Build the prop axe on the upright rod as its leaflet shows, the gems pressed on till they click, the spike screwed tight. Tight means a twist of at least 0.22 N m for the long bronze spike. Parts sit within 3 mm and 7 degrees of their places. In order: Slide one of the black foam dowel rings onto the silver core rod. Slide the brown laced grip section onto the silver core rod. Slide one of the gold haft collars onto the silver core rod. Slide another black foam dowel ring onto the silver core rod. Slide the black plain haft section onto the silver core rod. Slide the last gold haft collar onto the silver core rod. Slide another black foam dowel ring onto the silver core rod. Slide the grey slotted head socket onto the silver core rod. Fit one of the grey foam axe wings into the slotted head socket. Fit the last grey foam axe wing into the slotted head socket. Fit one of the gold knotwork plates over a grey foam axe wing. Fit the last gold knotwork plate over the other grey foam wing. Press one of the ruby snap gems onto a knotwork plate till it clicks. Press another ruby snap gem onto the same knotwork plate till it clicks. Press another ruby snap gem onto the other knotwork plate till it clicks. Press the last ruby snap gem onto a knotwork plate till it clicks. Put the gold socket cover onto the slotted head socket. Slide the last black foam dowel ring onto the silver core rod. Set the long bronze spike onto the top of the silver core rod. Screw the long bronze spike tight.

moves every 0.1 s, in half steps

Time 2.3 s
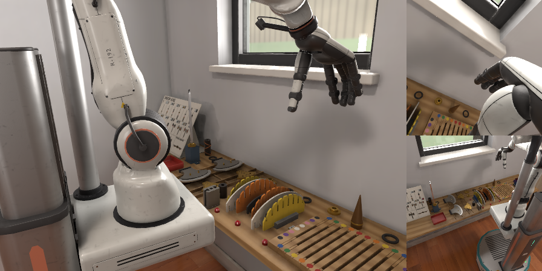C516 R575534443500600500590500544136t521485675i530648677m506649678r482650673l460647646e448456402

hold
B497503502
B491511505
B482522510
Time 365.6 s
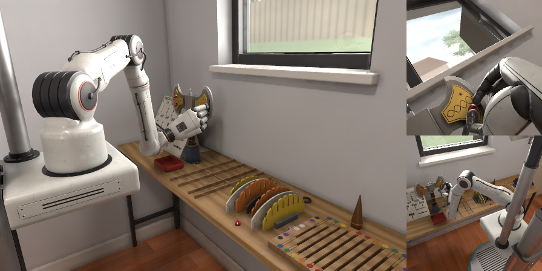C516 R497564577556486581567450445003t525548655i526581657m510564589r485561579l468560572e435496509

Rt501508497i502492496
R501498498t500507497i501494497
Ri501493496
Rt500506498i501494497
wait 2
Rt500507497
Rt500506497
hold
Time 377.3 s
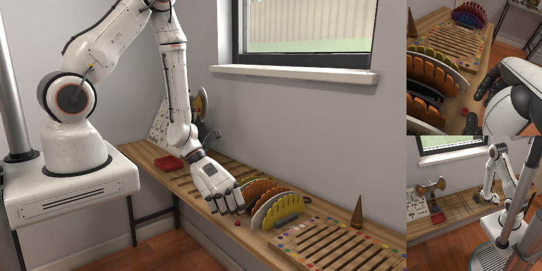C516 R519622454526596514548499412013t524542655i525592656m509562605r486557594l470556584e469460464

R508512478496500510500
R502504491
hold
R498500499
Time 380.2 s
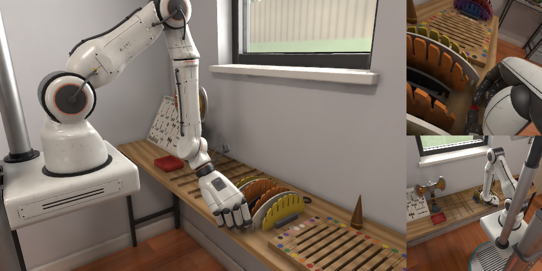C516 R523634454523597512548500412002t524548655i526582657m509561601r486557591l470556581e478471466

Ri501494497m500500495r500500496l501501496
Rm500500495r500500496l501501497
Rm500500496r500501496l501501497
Rm500500496r500501496l500501497
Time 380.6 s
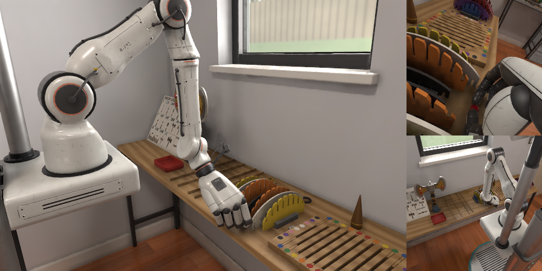C516 R523634454523597512548500412002t524548655i526582657m509561596r486557586l470557577e478471466

Rm500500496r500501496l500501497
Rm500500496r500501496l500501497
Rm500501497l500501497
R498492499m500502498r499502498
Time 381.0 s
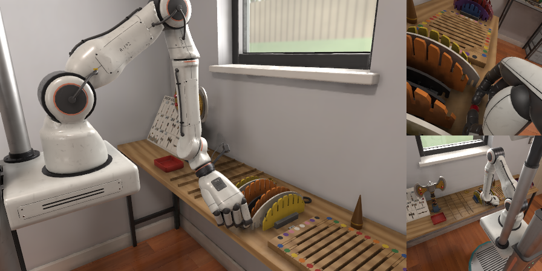C516 R523634454523597512548500412002t524548655i526582657m509562591r486558581l469559573e478471466

R498484499
R498472499m500502498r499502498
R500464500
R500470500
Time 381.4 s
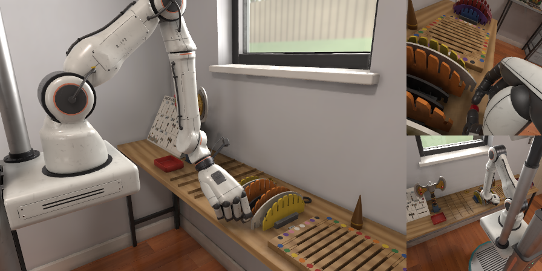C516 R523628454523597512548500412004t524548655i526582657m509564589r485560580l469559572e475466464

R498480499t501508497i501492496
Rt501507498i501494497r500501499
hold
hold
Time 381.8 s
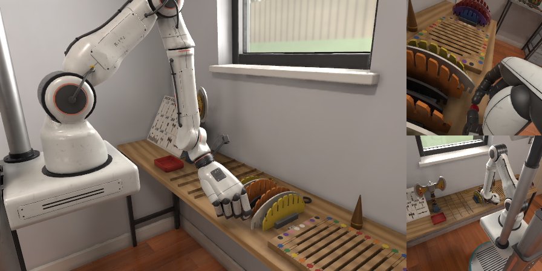C516 R523626454523597512548500412004t524548655i526582657m509564589r486561579l469559572e473464463

hold
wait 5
R493494505501502498500
R485486511502502494500
R473474519504502490500
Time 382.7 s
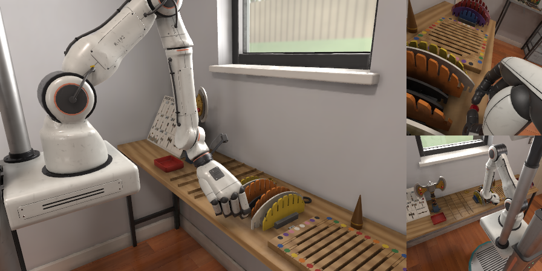C516 R522625455525596513548499412004t524548655i526582657m509564589r486561579l469559572e472463464

R462462528505502485500
R455454546507502480500t501507497i501493497
R453448560509500474500t501508496i501492496
R457446571511494469500t501510496i501491496
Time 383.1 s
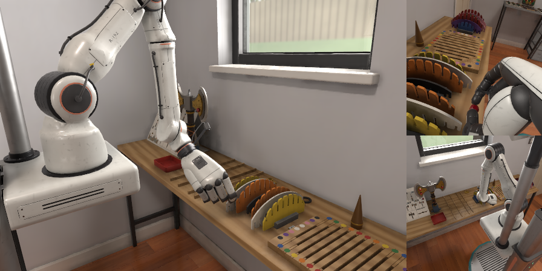C516 R514615465539590517546496411004t525548655i526582657m509564589r486561579l469559572e459458471

R462450578510490467500t501511495i501490495
R471454583513490466500t502512494i502489494
R475456584515490468500t502513494i503487494
R478458584515488471500
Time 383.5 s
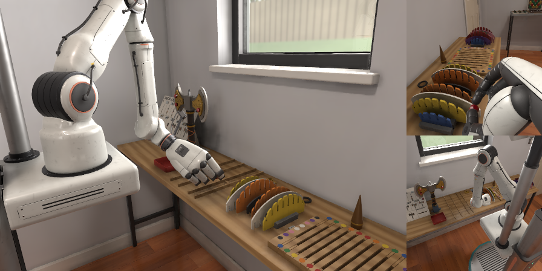C516 R508603484559576527551491414003t525549655i526582658m509564589r486561579l469559572e444458482

R479460585515486471500t501513494
R480460588516486469500i501488493
R478460587519488469500
R478460587518488470500
